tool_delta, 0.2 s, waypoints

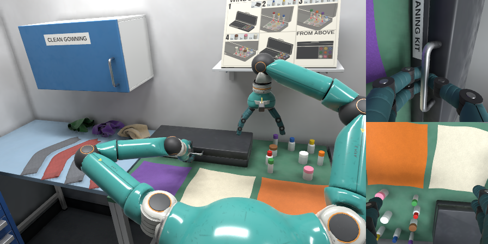R 238 440 840, 0 100 0, -98 0 21, 126, tips 0 -75 146, 12 74 147, -12 74 147. L -14 635 1044, 28 60 75, 20 -80 57, 0, tips 0 5 144, 12 -7 146, -12 -7 146. Base. Camera 698, -3 42 91, 100 8 0

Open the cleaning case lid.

R501500499500500500500 L500519487501500501500t500484491i500514493m500515492
